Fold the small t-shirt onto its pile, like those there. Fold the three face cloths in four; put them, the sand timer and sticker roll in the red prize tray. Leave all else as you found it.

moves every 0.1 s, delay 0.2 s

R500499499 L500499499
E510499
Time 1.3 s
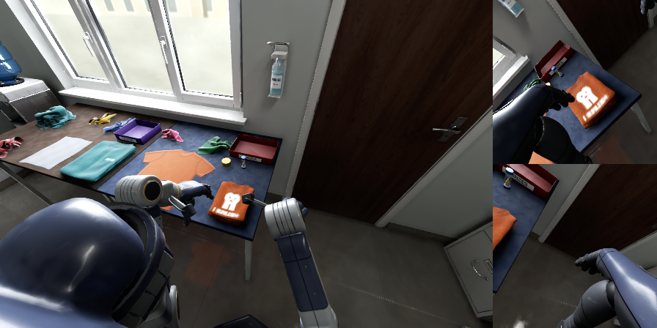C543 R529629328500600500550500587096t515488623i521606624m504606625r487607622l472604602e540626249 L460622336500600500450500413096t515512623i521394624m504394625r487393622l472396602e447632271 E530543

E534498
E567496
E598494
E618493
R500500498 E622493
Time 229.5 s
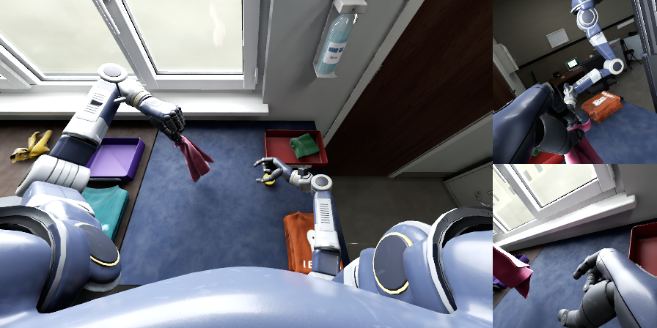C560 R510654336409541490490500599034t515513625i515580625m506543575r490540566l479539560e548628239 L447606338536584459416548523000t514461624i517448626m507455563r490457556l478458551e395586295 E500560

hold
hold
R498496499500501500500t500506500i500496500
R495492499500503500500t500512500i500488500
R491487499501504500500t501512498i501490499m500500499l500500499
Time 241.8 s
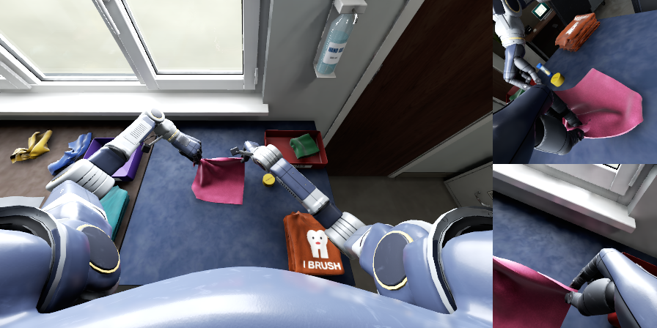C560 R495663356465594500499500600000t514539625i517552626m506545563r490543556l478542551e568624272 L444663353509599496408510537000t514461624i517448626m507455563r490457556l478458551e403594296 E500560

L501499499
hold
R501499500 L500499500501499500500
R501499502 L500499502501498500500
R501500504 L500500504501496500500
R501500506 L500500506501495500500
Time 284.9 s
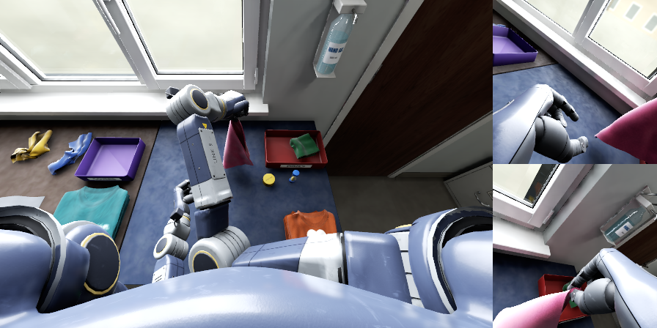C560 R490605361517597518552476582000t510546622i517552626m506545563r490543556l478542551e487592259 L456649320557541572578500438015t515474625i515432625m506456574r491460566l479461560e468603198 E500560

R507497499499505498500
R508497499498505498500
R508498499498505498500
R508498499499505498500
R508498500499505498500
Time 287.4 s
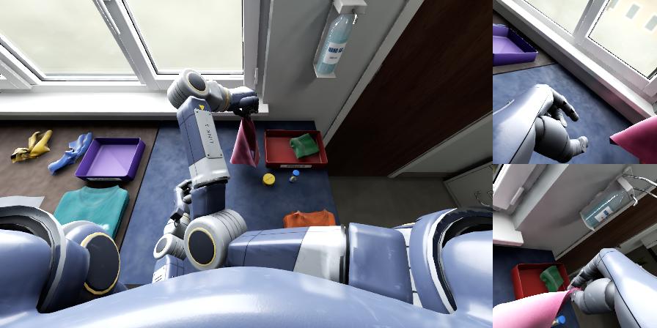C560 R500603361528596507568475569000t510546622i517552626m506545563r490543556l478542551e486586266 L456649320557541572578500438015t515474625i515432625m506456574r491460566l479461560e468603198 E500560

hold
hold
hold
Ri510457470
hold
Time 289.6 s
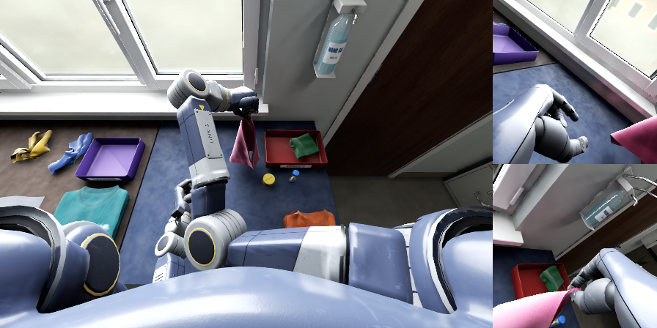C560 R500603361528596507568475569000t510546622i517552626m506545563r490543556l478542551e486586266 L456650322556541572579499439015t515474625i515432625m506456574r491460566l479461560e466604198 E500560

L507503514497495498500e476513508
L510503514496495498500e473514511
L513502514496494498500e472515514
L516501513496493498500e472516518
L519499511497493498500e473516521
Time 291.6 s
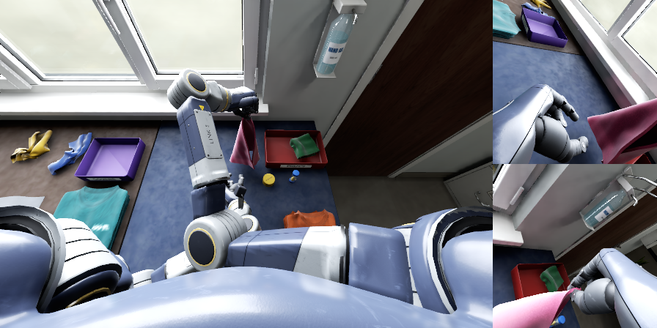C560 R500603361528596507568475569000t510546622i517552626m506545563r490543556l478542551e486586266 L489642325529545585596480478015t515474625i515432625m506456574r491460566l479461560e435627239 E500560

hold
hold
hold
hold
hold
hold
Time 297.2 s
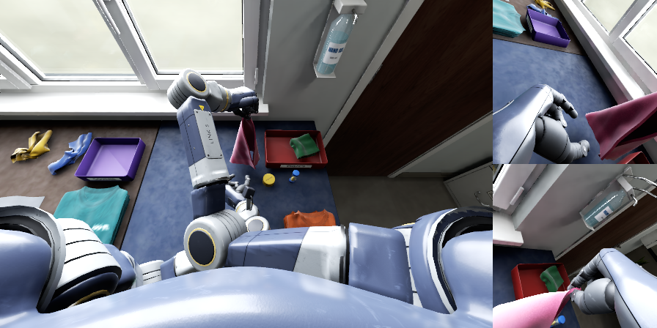C560 R500603361528596507568475569000t510546622i517552626m506545563r490543556l478542551e486586266 L494642324526545586596480481023t515480625i515426625m506456574r491460566l479461560e439629245 E500560

L521506515500496500500
L516508518500498500500
L510509521500499500500
L505509521
L501508518
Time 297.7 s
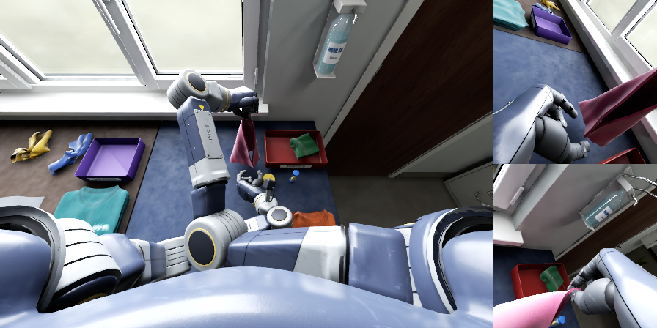C560 R500603360528596507568475569000t510546622i517552626m506545563r490543556l478542551e486586266 L504645331520544588597480488024t515480625i515426625m506456574r491460566l479461560e451628260 E500560

L499506514
L498504510
L499502506
L500501502
hold
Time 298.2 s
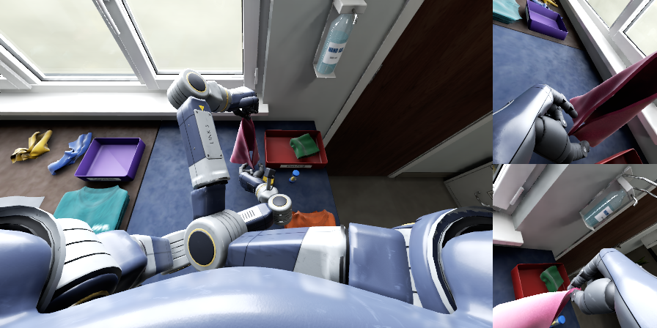C560 R500603360528596507568475569000t510546622i517552626m506545563r490543556l478542551e486586266 L505649341519544588597480489024t515480625i515426625m506456574r491460566l479461560e453628263 E500560

hold
hold
hold
hold
hold
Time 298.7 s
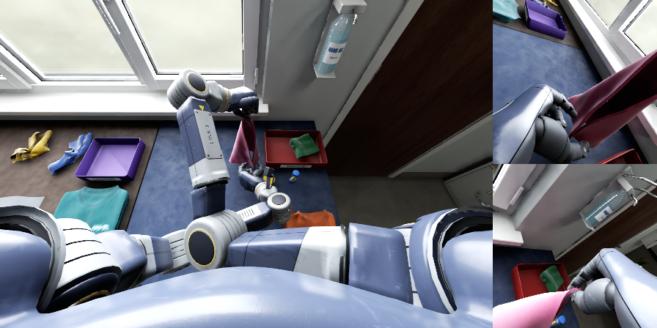C560 R500603360528596507568475569000t510546622i517552626m506545563r490543556l478542551e486586266 L505650342519544588597480488024t515480625i515426625m506456574r491460566l479461560e453628263 E500560

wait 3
Ri510457470
hold
L500499499t500494500i500505500
L499498499
L498498499i500505500
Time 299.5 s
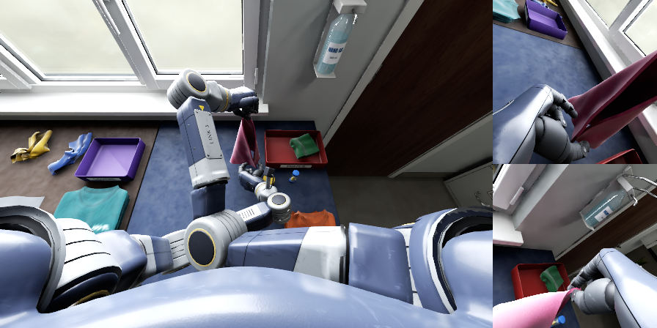C560 R500603360528596507568475569000t510546622i517552626m506545563r490543556l478542551e486586266 L505650342519544588597480488024t515480625i515426625m506456574r491460566l479461560e453628263 E500560

L498498498t500495500i500505500
L498498498t500495500i500505500
L498498498t500495500i500505500
L499498498t500495500i500505500
Lt500496500i500505500
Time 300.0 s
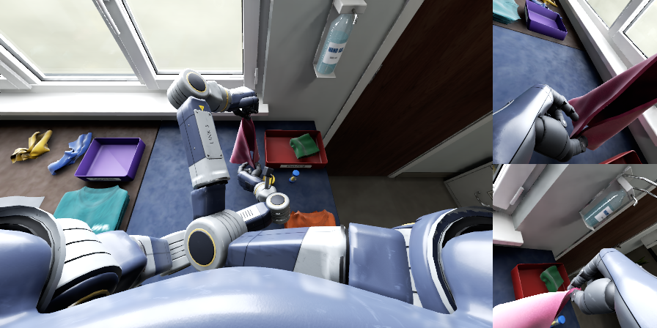C560 R500603360528596507568475569000t510546622i517552626m506545563r490543556l478542551e486586266 L504649341520544588597480488012t515472625i515433626m506457574r491460566l479461560e453628262 E500560

L500499499t500495500i500506500
Lt500495500i501506500
Lt500495500i501506500
Lt500495500i501506500
Lt500495500i501506500
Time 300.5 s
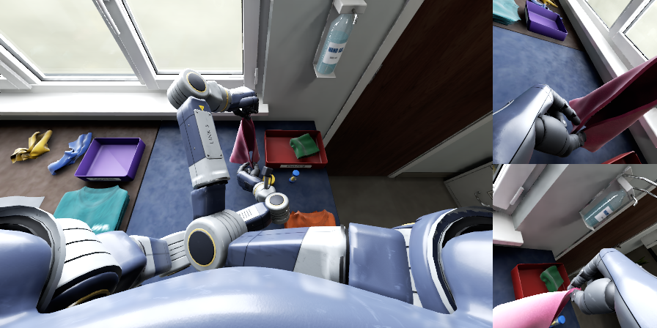C560 R500603360528596507568475569000t510546622i517552626m506545563r490543556l478542551e486586266 L503648341519544588597480488001t515465625i516441626m506457574r491460566l479461560e452628262 E500560

Lt500495500i501506499
Lt500493499i501507498
Lt500491499i501508498
Lt501485494i502515494m500500499r500500499l500500499
Lt504469485i506532484m500500497r500500497l500500497
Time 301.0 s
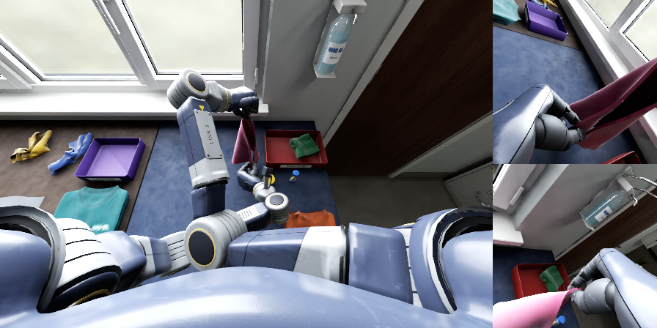C560 R500603360528596507568475569000t510546622i517552626m506545563r490543556l478542551e486586266 L503648341519544588597480488000t515462626i517445626m506457574r491460566l479461560e452628262 E500560

Lt506456473i510545471l501500497
Lt506455472i510545470m500500497r500500497
Lt507454472m500500497r499500497l501499497
Lm500500497
Lm500500497r500500497
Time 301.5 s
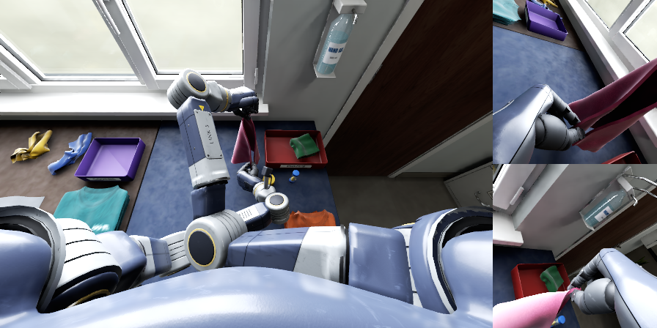C560 R500603360528596507568475569000t510546622i517552626m506545563r490543556l478542551e486586266 L503648341519544588597480488000t515461625i516447626m506456571r491460563l479461557e452628262 E500560

Lm500500497r500499497l500500498
Lm500500497l500500498
Lm500500497r500499497l500500498
Ri510457470 Lm500500497l500499498
Lr500499498
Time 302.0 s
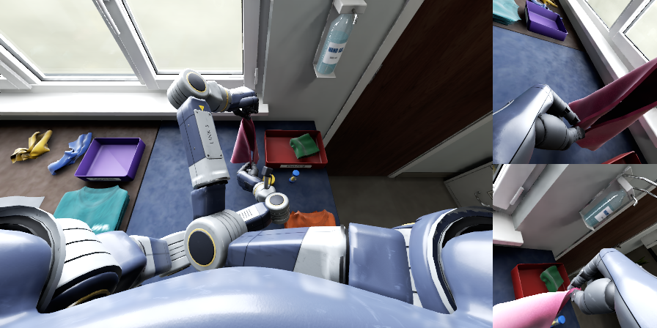C560 R500603360528596507568475569000t510546622i517552626m506545563r490543556l478542551e486586266 L503648341519544588597480489000t515460625i516446626m506456566r490459558l479460553e452628262 E500560

Lm500499498
Lr499499499l500499499
Lr499499499
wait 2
Lr500499500
hold
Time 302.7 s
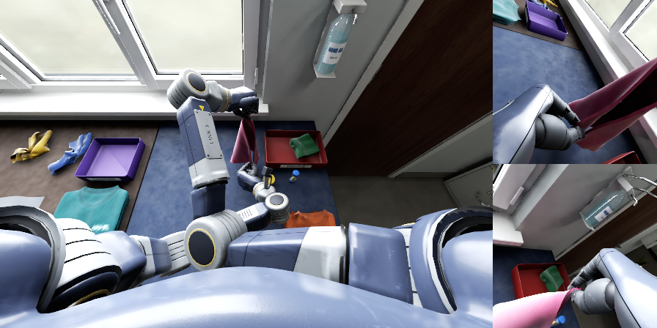C560 R500603360528596507568475569000t510546622i517552626m506545563r490543556l478542551e486586266 L503648341519544588597480489000t515460625i516446626m506455563r490458556l478458551e452628262 E500560

hold
hold
R502499498500499501500 L497499500500502501500
R503500497500498501500 L494498500501503503500
R503500497501497501500 L490498500502505504500
R505500496501497502500 L487498501502507505500
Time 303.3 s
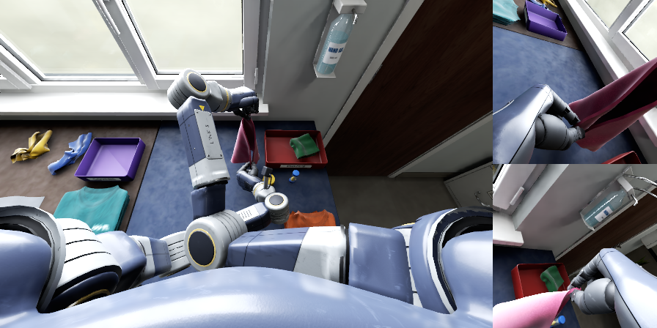C560 R500603360527596507568476570000t510546622i517552626m506545563r490543556l478542551e486587266 L503648341520545587597481487000t515460625i516446626m506455563r490457556l478458551e451628261 E500560

R506502495501496503500 L483496503502509506500
R505503495501494503500 L480496503503510507500
R506502495501494503500 L479496502503510508500
R505501495501494503500 L480495501503510508500t506455472
R504502495501494504500 L481495501503511507500
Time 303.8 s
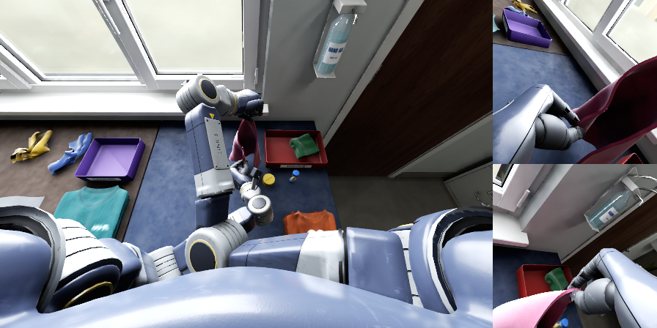C560 R502604359523597510563477574000t510546622i517552626m506545563r490543556l478542551e486589261 L495647343528544585596491473000t515460625i516446626m506455563r490457556l478458551e444629250 E500560

R504502494501494504500 L481496501503511507500
R503502494501494503500 L481495501503510508500
R502502495501494503500 L481495500504510508500
R501502495501494504500 L481496500505511507500
R501502494501494504500 L482496499505511506500
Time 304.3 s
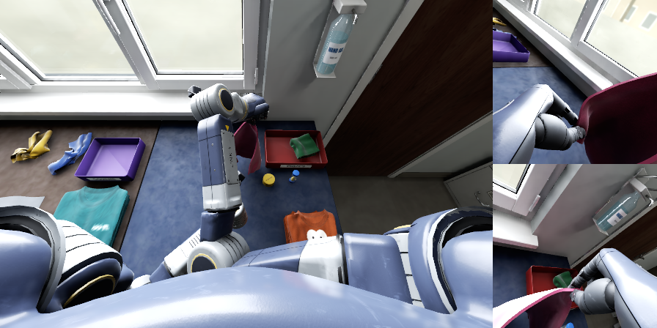C560 R503605357515598514555480581000t510546622i517552626m506545563r490543556l478542551e487592256 L484645344538545581589506455000t516460625i516447626m506455563r490457556l478458551e437626234 E500560

R501503494501494503500 L483495499505511505500
R501503495502494503500 L484495499505511505500
R500503494502495504500 L484495498506511505500
R501503494501495504500 L484496498506511505500
R500503494501494504500 L484496498505511506500
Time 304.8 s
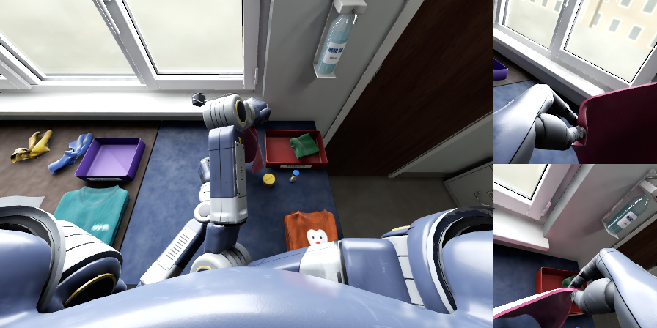C560 R503607355507598517547481586000t509546622i517551625m506545563r490543556l478542551e489595251 L475643344549543575576521438000t516460625i516447626m506455563r490457556l478458551e433621221 E500560

R500503494502494504500 L485495498505511506500
R500503494502494504500 L485495498505511505500
R500503494501494504500 L485495498504511505500
R499504493500494504500 L485492499501510506500
R499505492500494503500e506507495 L485490499497509506500
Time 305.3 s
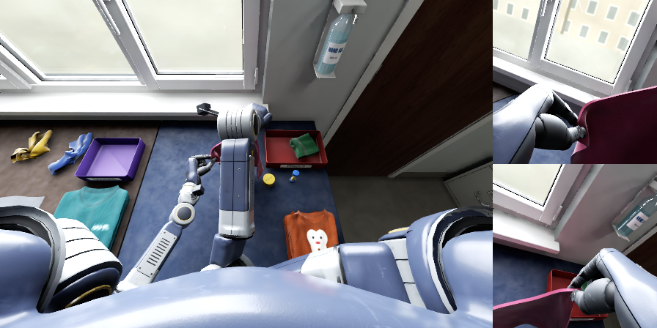C560 R502609352498598520539482590000t509546622i517551625m506545563r490543556l478542551e491597247 L466641343560542568558535427000t517460625i516447626m506455563r490457556l478458551e423617218 E500560

R500505492500494503500 L485490498494509506500
R500505492500494504500 L486489497493509507500i510543471
R499505492500494505500 L486488496493508507500
R498506492500494504500 L487488496493508507500
R497506492500494504500 L487488496492508507500
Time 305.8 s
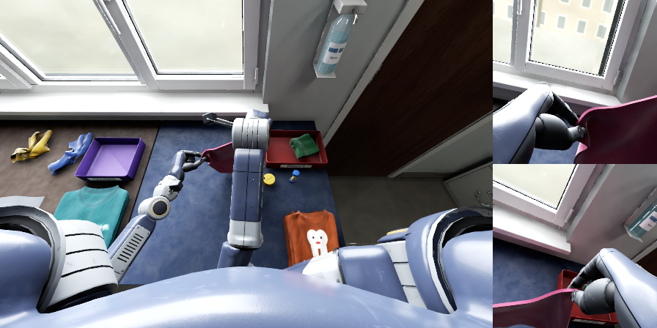C560 R501612349489597520529484594000t509546622i517551625m506545563r490543556l478542551e494601244 L457636342566554553539535415000t517460625i516447626m506455563r490457556l478458551e410611220 E500560

R498505492500495504500 L488488496492508507500
R498505492500495504500 L490488496493508507500i510543471
R498506491500494504500 L491489497494507508500
R499506491499494503500 L492489497494505510500
R498505491499493503500 L493489496494504512500
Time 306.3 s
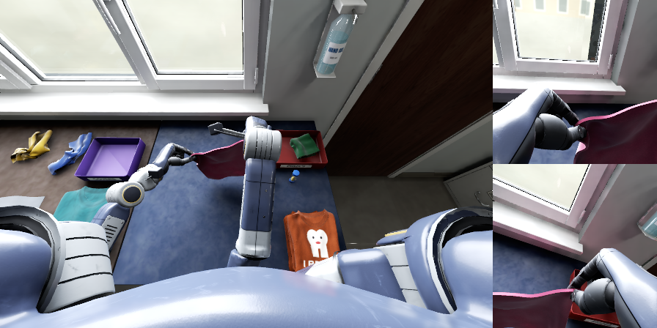C560 R499615345480596518520486597000t509546622i517551625m506545563r490543556l478542551e497604240 L450631339564569534521526406000t518461625i516447626m506455563r490457556l478458551e403607222 E500560

R498506491499493504500 L493489496494504512500t504455472
R498506491499494504500 L494489496495504512500
R498506491499494503500 L494489497495503512500
R498505491500494503500i509459471 L495490497495503511500
R499504492500495503500 L497491496495503510500
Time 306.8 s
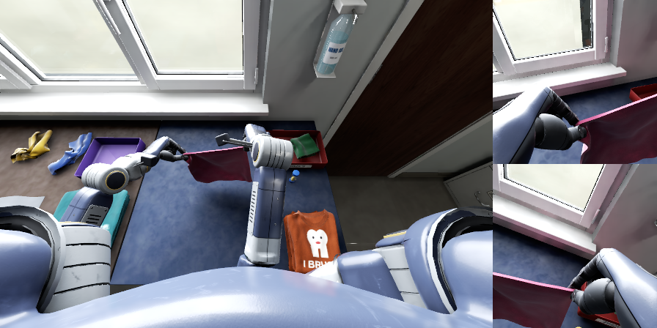C560 R497619340471595514509489599000t509546622i517550625m506545563r490543556l478542551e501607238 L445626337550584520508518402000t518460625i516447626m506455563r490457556l478458551e396605229 E500560

R499504492499496503500 L498492497496503508500
R499503494499496502500 L499494498497502506500
R500502496500497501500i509459471 L500496498498501505500e496498508
R501501497 Le501502504
L501499499
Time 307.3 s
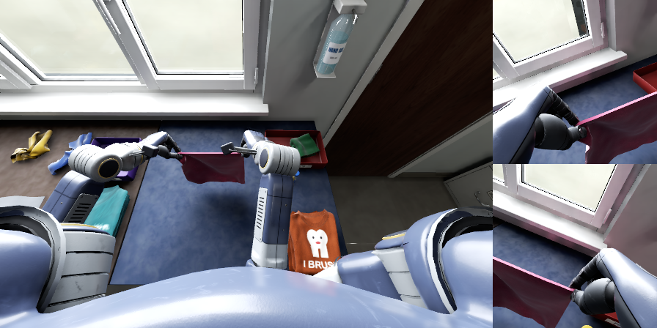C560 R495621336466594510501490599000t509546622i517550625m506545563r490543556l478542551e504610236 L442622336536593510501511401000t518460625i516448626m506455563r490457556l478458551e389600237 E500560

hold
hold
L501499499
hold
hold
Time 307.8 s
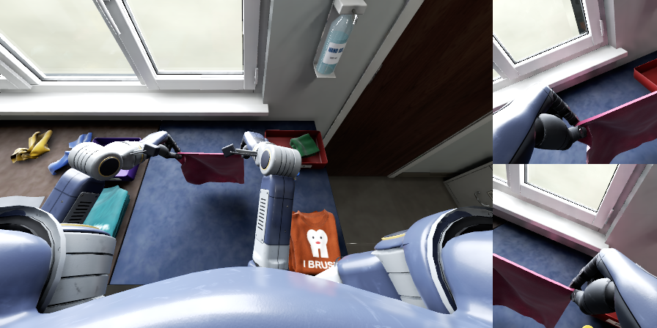C560 R495622336466593510500490599000t509546622i517550625m506545563r490543556l478542551e505610236 L442622336534594510501510401000t518460625i516448626m506455563r490457556l478458551e389600238 E500560

hold
hold
hold
Li510543471
hold
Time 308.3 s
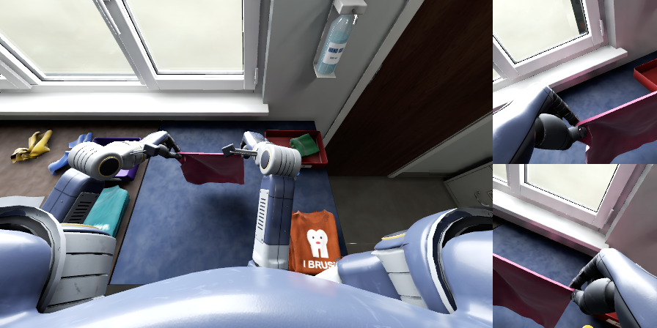C560 R495622336466593509500490599000t509546622i517550625m506545563r490543556l478542551e505610236 L442622336534594510501510401000t518460625i516448626m506455563r490457556l478458551e389600238 E500560

hold
hold
hold
hold
hold
Le508510500
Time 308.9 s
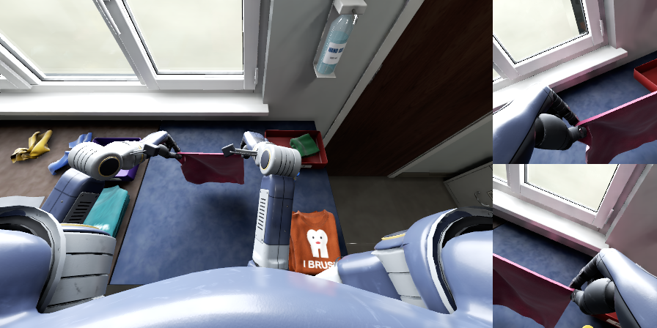C560 R495622336466593509500490599000t509546622i517550625m506545563r490543556l478542551e505610236 L442622336534594510501510401000t518460625i516448626m506455563r490457556l478458551e389600238 E500560

Le520523500
Le528528501
Le531528503
Le532526505
Le532524506
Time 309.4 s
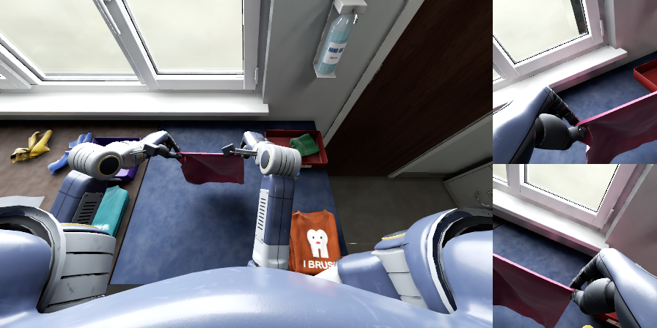C560 R495622336466593509500490599000t509546622i517550625m506545563r490543556l478542551e505610236 L442622336534593510501510401000t518460625i516448626m506455563r490457556l478458551e397608238 E500560

Ri509459471 Le533522508
Le533519509
Le532516510
Le530513510
Le528511510
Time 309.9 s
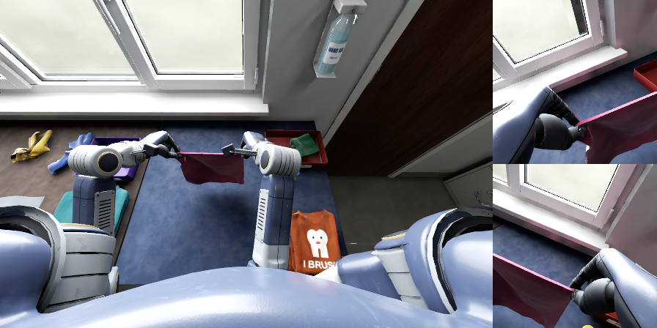C560 R495622336466593509500490599000t509546622i517550625m506545563r490543556l478542551e505610236 L442622336534593510501510401000t518460625i516448626m506455563r490457556l478458551e415621242 E500560

Re503503502 Le524508510
Re508508503
Re513511505
Re516513506
R500500498e514510504 L500499498500501501500
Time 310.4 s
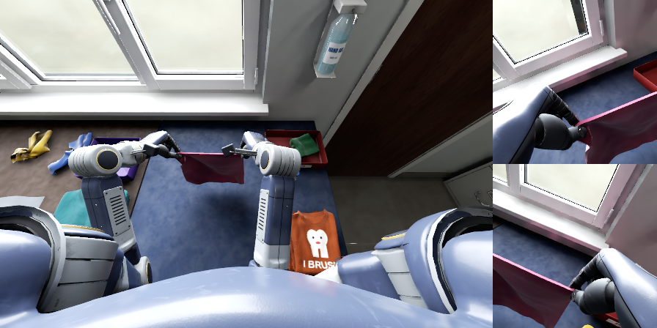C560 R495622336466593509500490599000t509546622i517550625m506545563r490543556l478542551e506611236 L442622336534593510501510401000t518460625i516447626m506455563r490457556l478458551e428627246 E500560

R497501497e508505500 L498499498500500502500
R493501496 L495500497500500503500
R490503495 L493500496500500505500
R488506493 L492501495500499507500
R487511491 L492503495500499508500
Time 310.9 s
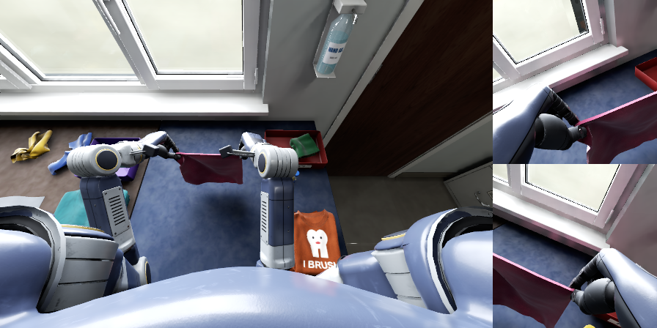C560 R493622335466593509500490599000t509546622i517550625m506545563r490543556l478542551e511616236 L440622335532594509500510400000t518460625i516447626m506455563r490457556l478458551e427626246 E500560

R491516491 L493504494500499509500
R497520493 L495506494500499510500
R500520496 L497509494500500509500
R501519501 L499509495501500507500e558507505
R501517506e500500500 L500511496501499506500e584503516
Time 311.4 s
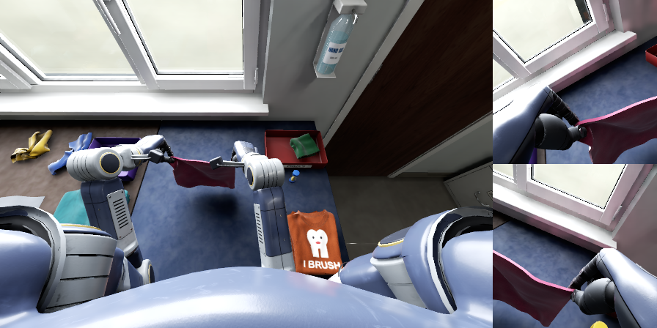C560 R488629331466593510500490599000t509546622i517550625m506545563r490543556l478542551e517617230 L435624333516598510500510400000t518460625i516447626m506455563r490457556l478458551e432627245 E500560

R502516511 L502518496e583494516
R502515515 L502525498e560489509
R501513517500500500500 L501525505e527493503
R500511519 L500520514
R499510519 L499516520
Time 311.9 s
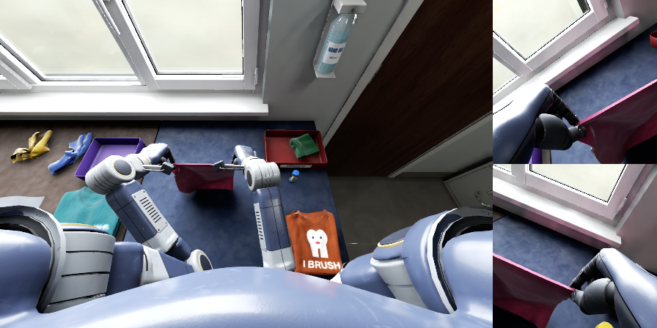C560 R487639336466593509500490600000t509546622i517550625m506545563r490543556l478542551e518618232 L434633332509599510500510401000t519460625i516447626m506455563r490457556l478458551e467626250 E500560

R500509519 L499514522
R500509518 L501512521500500500500e471505500
R500510516 L502510520e484502506
R501511516 L501511520e503499515
R502512517 L501512521e516497522
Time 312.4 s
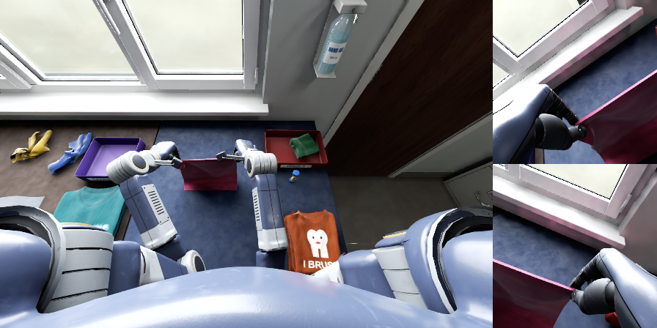C560 R488645347466594509500491600000t509546622i517550625m506545563r490543556l478542551e515618241 L434643342508599510500510400000t519460625i516447626m506455563r490457556l478458551e459628249 E500560

R501513517 L502514522
R501514517 L501515522
R501513517i509459471 L501515521
R501513517 L501515520
R500513517502500500500 L501515520
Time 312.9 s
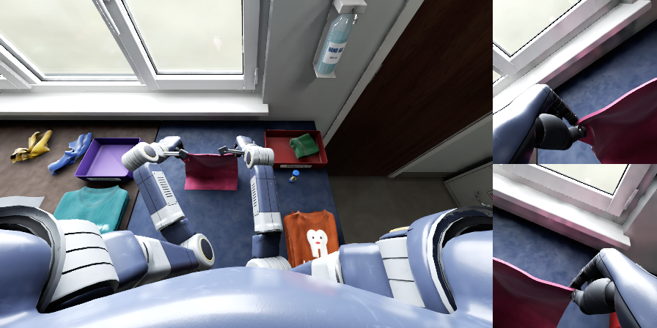C560 R487653356466594509500491600000t509546622i517550625m506545563r490543556l478542551e512618249 L434651354508599510500510400000t519460625i516447626m506455563r490457556l478458551e465626260 E500560

R500513517503500500500 L500516521502500501500
R501511516503500500500 L501514519504500501500
R501510514503500500500e494494512 L501511515504500500500
R501507510e483486510 L501508512
R500504505e475479509 L500506508502499500500
